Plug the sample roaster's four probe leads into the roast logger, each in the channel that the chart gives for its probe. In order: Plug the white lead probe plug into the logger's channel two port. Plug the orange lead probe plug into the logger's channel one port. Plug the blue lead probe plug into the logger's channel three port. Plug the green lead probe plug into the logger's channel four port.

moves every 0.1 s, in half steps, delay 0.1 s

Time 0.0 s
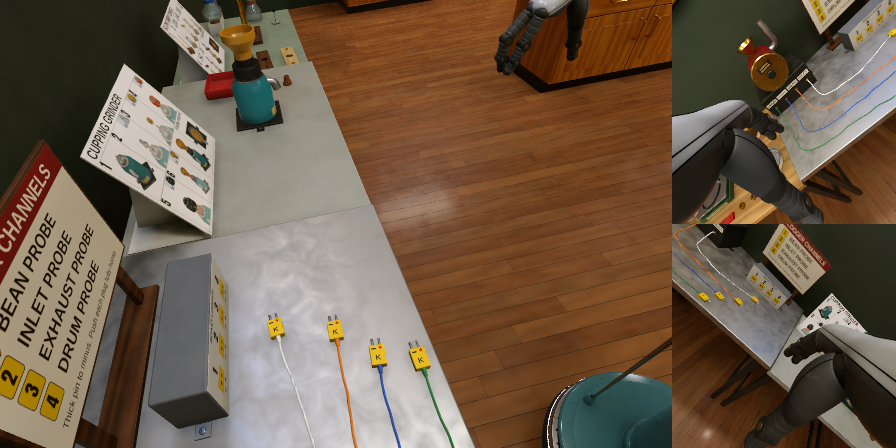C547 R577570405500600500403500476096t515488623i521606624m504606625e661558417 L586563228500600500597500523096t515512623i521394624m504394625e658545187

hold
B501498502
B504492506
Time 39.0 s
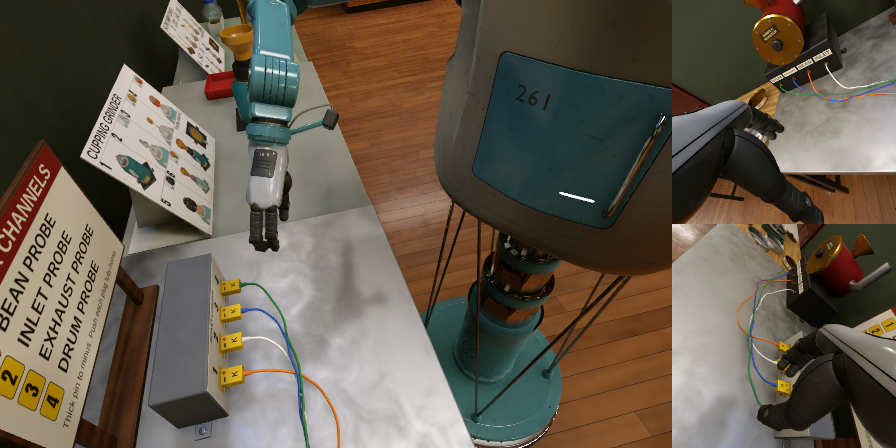C547 R467607353493600500480499402050t515514624i521579626m504579625e470544448 L552589259500600500569500573096t515512623i521394624m504394625e631578267

hold
hold
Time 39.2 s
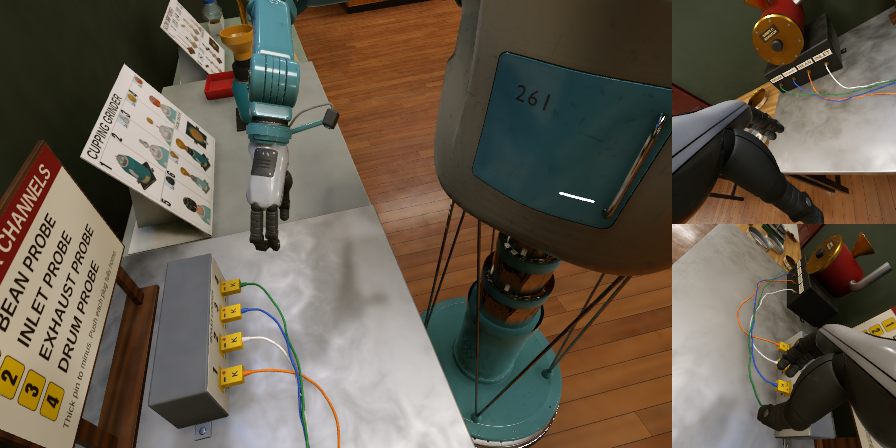C547 R467607353493600501481499402050t515514624i521579626m504579625e470544448 L552589259500600500569500573096t515512623i521394624m504394625e631578267

hold
hold
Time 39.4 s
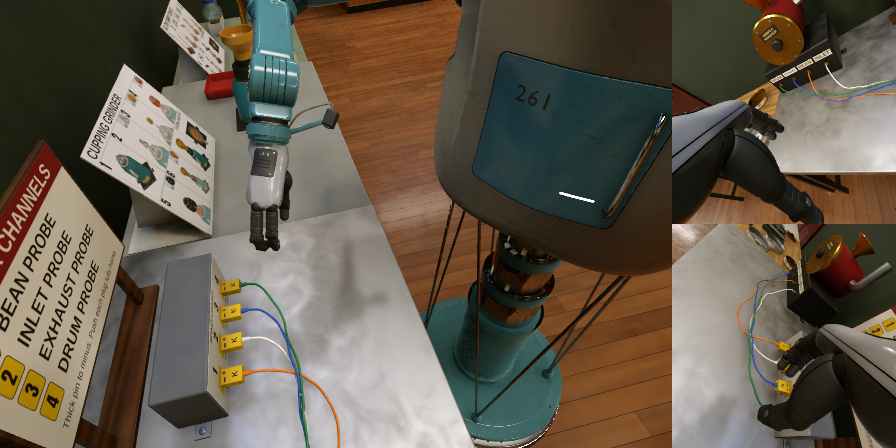C547 R467607353493600501481499402050t515514624i521579626m504579625e470544448 L552589259500600500569500573096t515512623i521394624m504394625e631578267

hold
hold
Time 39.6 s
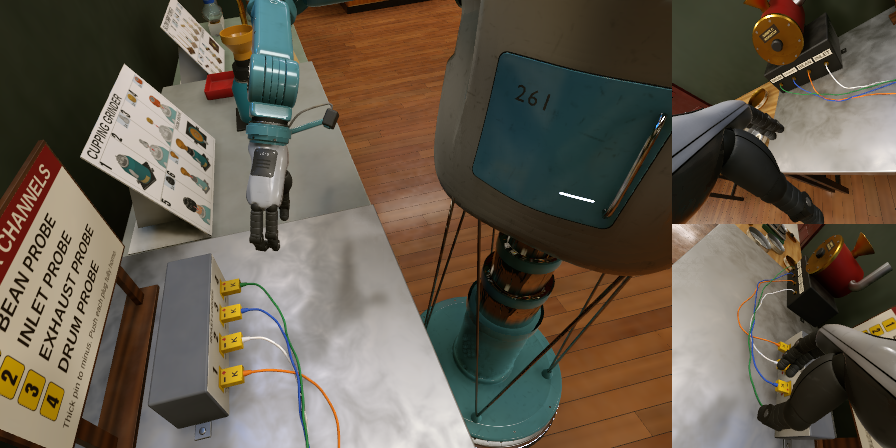C547 R467607353493600501481499402050t515514624i521579626m504579625e470544448 L552589259500600500569500573096t515512623i521394624m504394625e631578267

hold
hold
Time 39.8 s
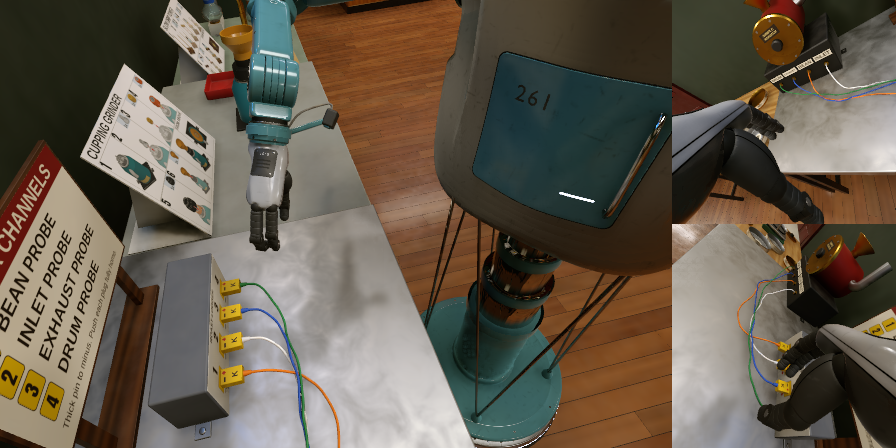C547 R467607353493600501481499402050t515514624i521579626m504579625e470544448 L552589259500600500569500573096t515512623i521394624m504394625e631578267

done
